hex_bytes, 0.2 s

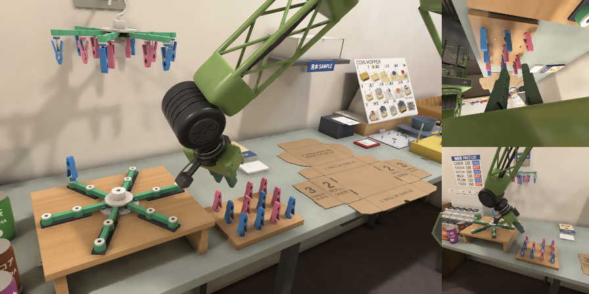R 38 363 645, 31 80 51, -85 -1 53, 25. Base. Camera 497, 3 40 92, 100 -7 0

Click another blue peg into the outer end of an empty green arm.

7205BE9509D37F7A7BC2E800800800
